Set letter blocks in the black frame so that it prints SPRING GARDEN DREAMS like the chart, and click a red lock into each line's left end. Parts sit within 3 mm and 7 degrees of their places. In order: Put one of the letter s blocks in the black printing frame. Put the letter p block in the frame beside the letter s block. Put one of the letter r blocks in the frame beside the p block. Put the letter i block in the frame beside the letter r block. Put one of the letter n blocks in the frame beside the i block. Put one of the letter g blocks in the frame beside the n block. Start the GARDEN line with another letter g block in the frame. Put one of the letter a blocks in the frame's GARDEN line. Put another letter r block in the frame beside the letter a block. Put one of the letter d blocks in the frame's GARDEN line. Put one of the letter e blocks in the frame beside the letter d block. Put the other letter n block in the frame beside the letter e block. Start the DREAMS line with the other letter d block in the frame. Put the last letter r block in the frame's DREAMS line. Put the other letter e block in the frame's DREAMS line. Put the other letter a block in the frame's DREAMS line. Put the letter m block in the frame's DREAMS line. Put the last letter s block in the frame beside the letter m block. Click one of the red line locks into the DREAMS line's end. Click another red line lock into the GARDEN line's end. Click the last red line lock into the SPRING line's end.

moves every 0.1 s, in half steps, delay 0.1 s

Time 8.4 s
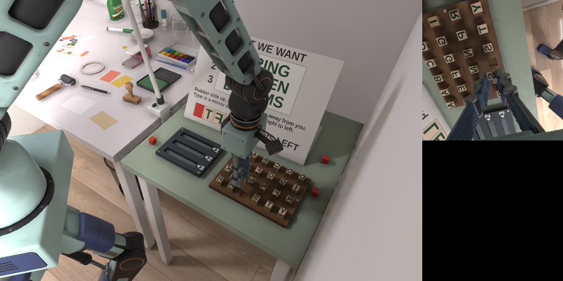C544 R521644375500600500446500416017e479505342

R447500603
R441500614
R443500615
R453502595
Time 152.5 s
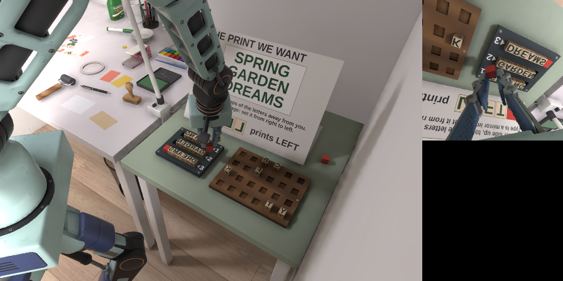C544 R499643404495595530402501481017e480506337

R413502547499420502500e520526526
R425504540499428502500
R441506532501442503500
R462510521502460501500
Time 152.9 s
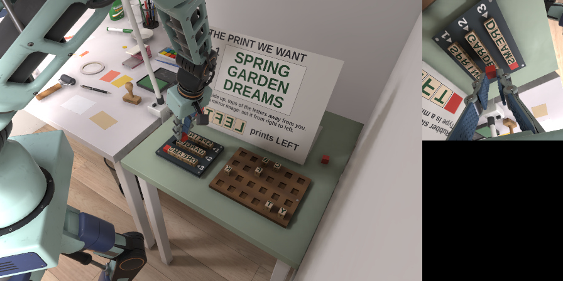C544 R480644414479595521429500430017e484511343

R478510511502474501500
R490506506500486500500
R499502502500496500500
hold
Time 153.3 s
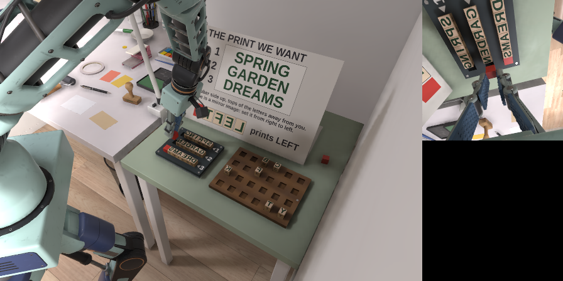C544 R475646417474595517446500416017e487515346

hold
R500508500
R502516501
R504520500
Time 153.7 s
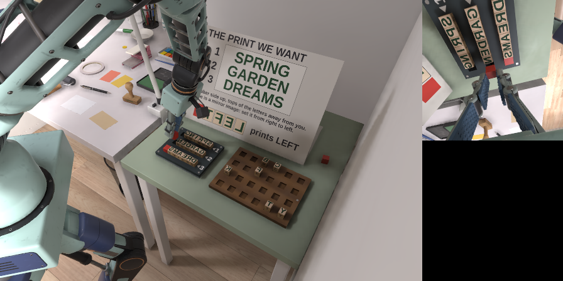C544 R475646417474595517446500416017e487515346

R503520499
R501518498
R500514500
R500512500
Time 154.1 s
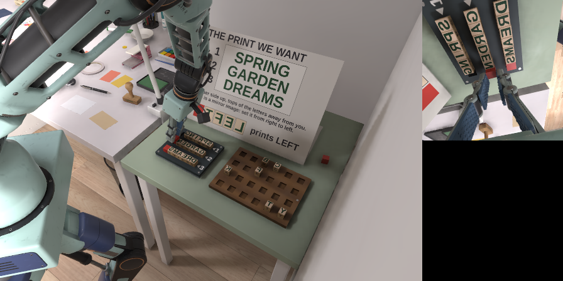C544 R475650417474595517446500416017e489518347

R500510500
hold
hold
R501500498
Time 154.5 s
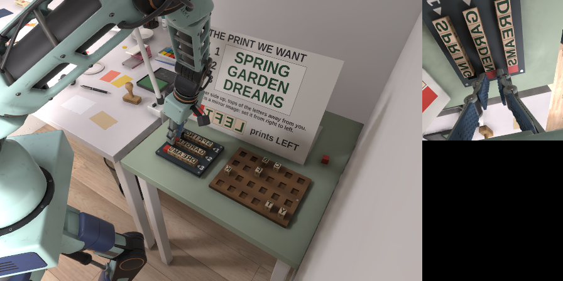C544 R475652417474595517446500416017e489519348

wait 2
R501504498
R501508498
R501512498
R501516498
hold
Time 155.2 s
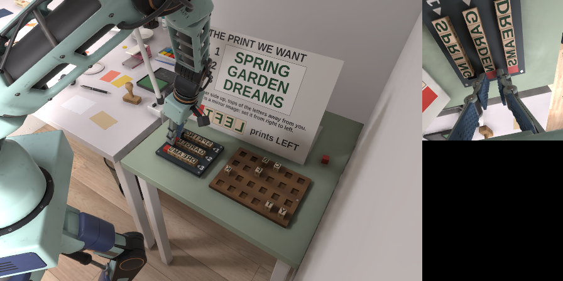C544 R475653417474595517446501416017e490519348

hold
hold
R501508498
R500502500
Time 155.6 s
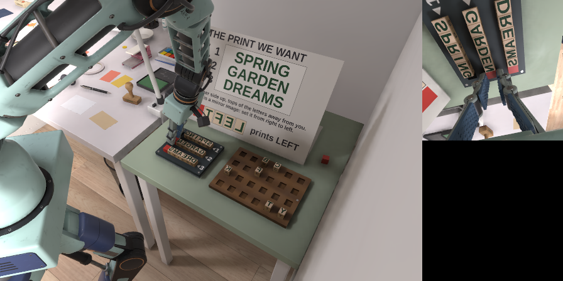C544 R475653417474595518446501416017e490520348

R500500500
R500498500
hold
hold
R500498500500498500511
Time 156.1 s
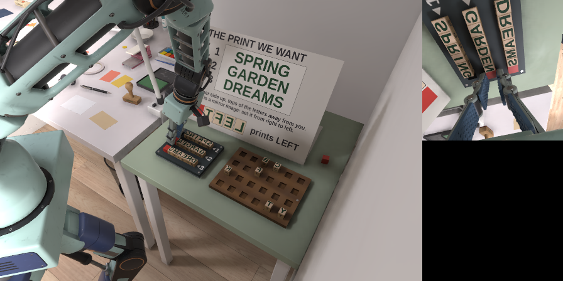C544 R475653417474595517445500416017e489519349

hold
hold
hold
hold
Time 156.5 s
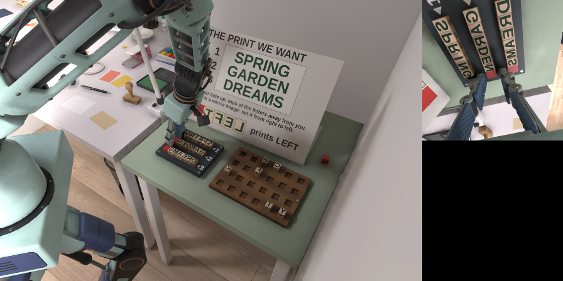C544 R475652417474595517446500416028e489519348

hold
R500486500
R500472500498502499500
R502466496498508499500
R506470492498518499500
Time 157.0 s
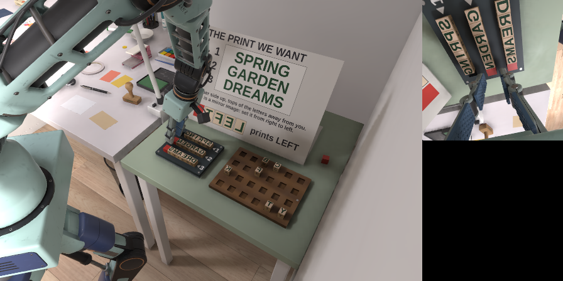C544 R475650417474595517446500416028e488517348

R518482482496532498500
R530494473496548495500
R544500462494566495500
R554498456491580495500
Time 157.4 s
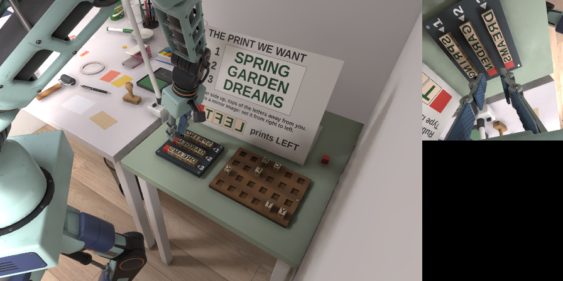C544 R479646414481596520428500431028e483510345

R561498452490586497500
R564498454490586497500
R567498458489584499500
R571498462488586501500
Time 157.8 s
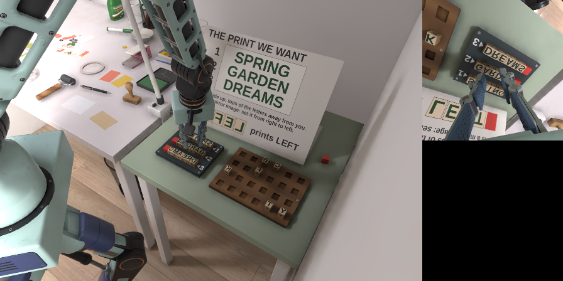C544 R491645404495598521401498486028e475503347

R572498465487586503500
R573498468488584505500
R578498471490588506500
R575500476493584505500
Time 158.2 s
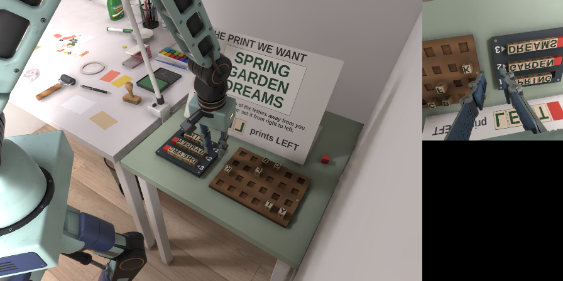C544 R507645396504599512413497550028e471502354

R576500479495584506500
R579500482495584509500
R582500484497586510500
R582502488498584508500
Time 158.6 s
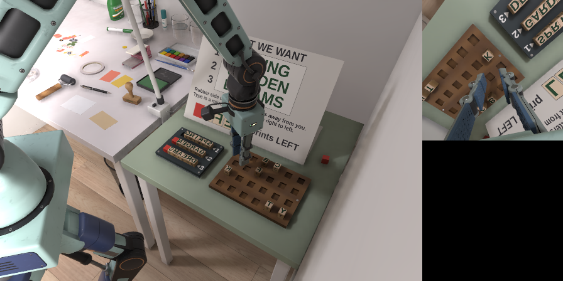C544 R524645392502600505461496592028e474507361

R582500493500584509500
R582500497503586508500
R584500498505588507500
R580502501508586506500
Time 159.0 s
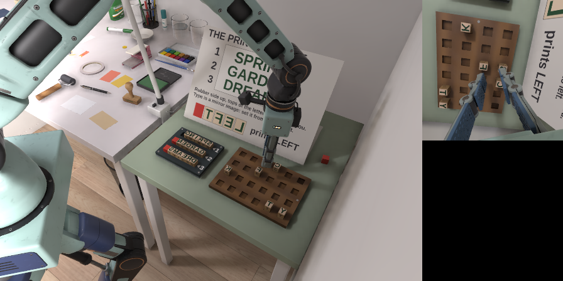C544 R543645390497600505525496597028e482518365

R582502506508586506500
R579500509509584505500
R581500513510586503500
R578500515511584501500
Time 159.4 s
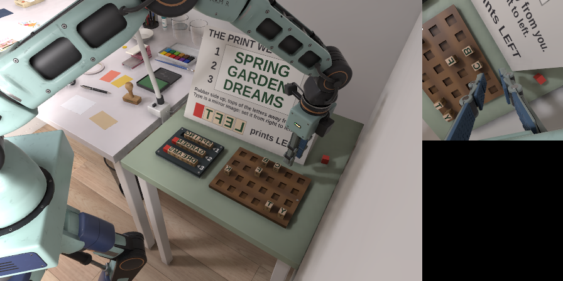C544 R560645391496599512579496561028e490531366

R576502519512586499500
R572500521513586497500
R561502520511576497500
R547502518507562495500
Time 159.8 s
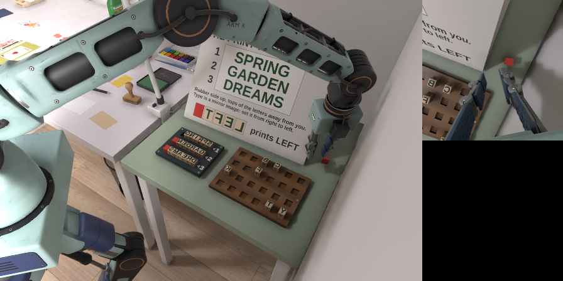C544 R577645395505598520600495501028e494542366

R529504513505544494500
R516502508505530496500
R506502501
R503500499501504498500
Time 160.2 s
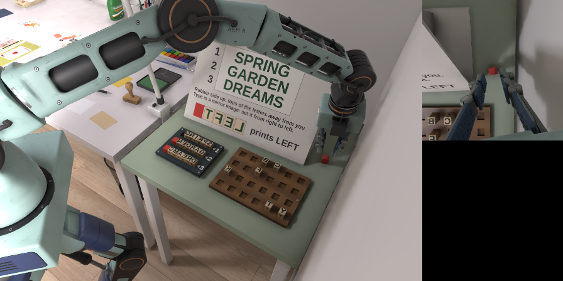C544 R584646398514597520594494466028e494545368

hold
hold
R499512502
R502522501
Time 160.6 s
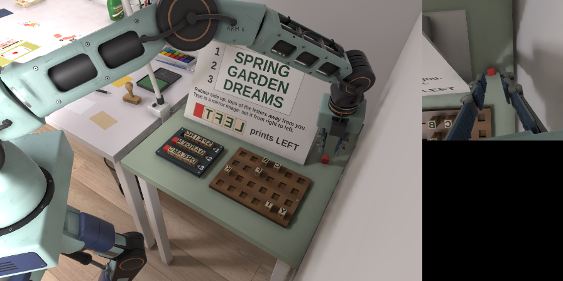C544 R584646398515597520593493464028e494544368

R502528501
R500528500
R500526500
R501522498
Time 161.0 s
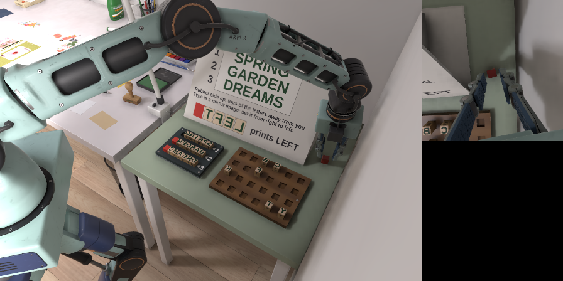C544 R584651398515597520593493464028e495548369

R503512499
R500506500
hold
R498502499500500500472
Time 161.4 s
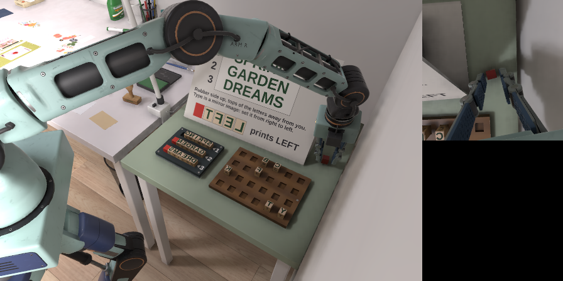C544 R584655398515597520593493464028e496550368

hold
R500500500
hold
hold
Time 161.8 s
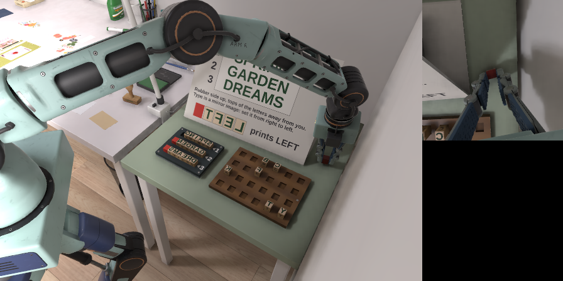C544 R584655398515597520593493464018e496550368

hold
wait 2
R500482500
R500462500
R496450500500492500500
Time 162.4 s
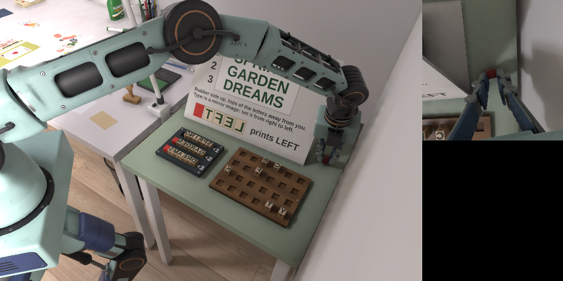C544 R584654398515597520593493464017e495549368

R490452497499482502500
R478464491499466502500
R464480486499452502500
R448494482499436502500
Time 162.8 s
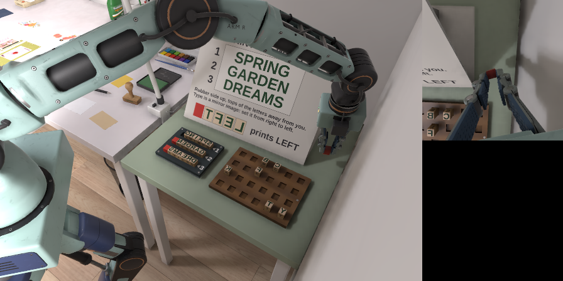C544 R582644397512597522597493478017e494542367

R435500482499420502500
R428500483501414503500
R426500487501414503500e497478485
R426500491499414502500
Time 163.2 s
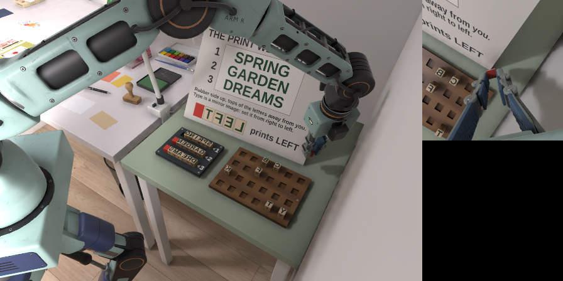C544 R569643393499597525594493533017e493534361

R426500496499414502500
R425500497498414504500
R426502500498414504500
R424502508497414501500
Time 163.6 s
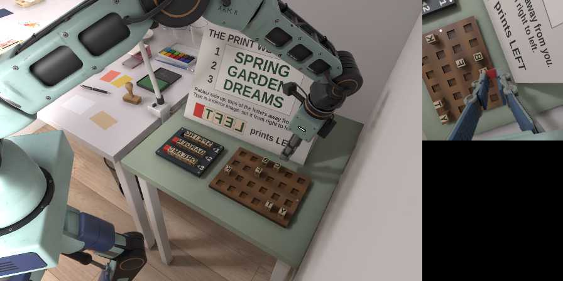C544 R552643392484597519555493583017e491529360

R422500512499412502500
R424498517499414502500
R425500520499416502500
R423500523499414502500
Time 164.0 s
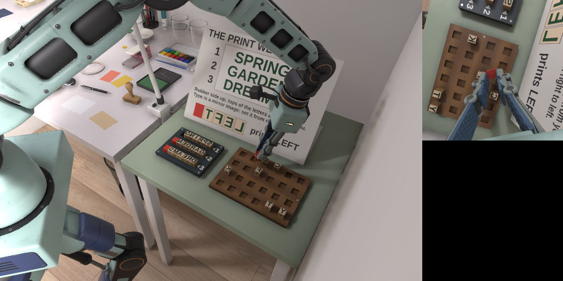C544 R536643394476597505493493600017e487524363

R425500529499414502500
R425500531499416502500
R424500535498414499500
R424500538500414500500
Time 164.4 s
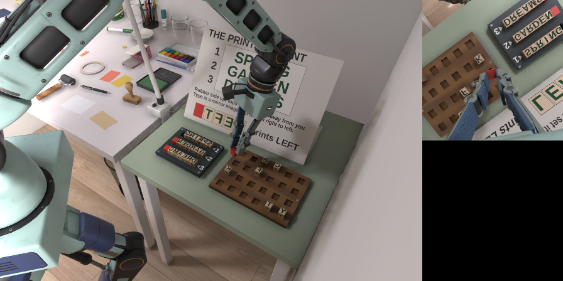C544 R519643400477597489435493575017e480519369

R429498542499416502500
R430500545499414502500
R431500546497416501500
R431500550500414500500
